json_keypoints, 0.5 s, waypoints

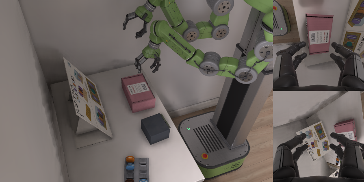R 553 -270 373, 60 -9 -80, -72 37 -58, 65, tips 18 -41 147, 18 41 146, -18 41 146, -18 -40 147. L 522 -122 213, 26 -1 -97, 97 -3 26, 69, tips 18 43 147, 18 -42 146, -18 -43 146, -18 43 146. Base. Camera 935 898 1192, -23 -65 -72, -94 33 0
{"right": {"points": [481.1, -259.6, 469.1, 583.5, -286.0, 398.1, 521.6, -254.3, 348.4], "thumb": [18.3, -40.8, 146.9], "index": [18.4, 40.7, 146.4], "middle": [-18.4, 40.8, 146.4], "ring": [-18.4, -40.5, 146.6]}, "left": {"points": [490.7, -120.4, 329.3, 564.6, -123.2, 224.9, 478.5, -120.8, 201.9], "thumb": [18.5, 42.8, 146.9], "index": [18.4, -42.4, 146.3], "middle": [-18.4, -42.7, 146.5], "ring": [-18.4, 43.2, 146.4]}, "base": [0.0, 0.0, 0.000]}

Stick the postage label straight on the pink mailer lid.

{"right": {"points": [482.0, -259.7, 468.5, 584.3, -286.2, 397.5, 522.6, -254.6, 347.9], "thumb": [18.3, -40.6, 146.4], "index": [18.4, 40.9, 146.5], "middle": [-18.4, 40.4, 146.5], "ring": [-18.4, -40.0, 146.6]}, "left": {"points": [485.6, -121.6, 337.4, 559.8, -122.8, 233.2, 473.6, -121.0, 210.0], "thumb": [18.5, 42.9, 146.5], "index": [18.4, -43.3, 146.5], "middle": [-18.4, -43.4, 146.7], "ring": [-18.4, 44.0, 146.3]}, "base": [0.1, 0.0, 0.000]}
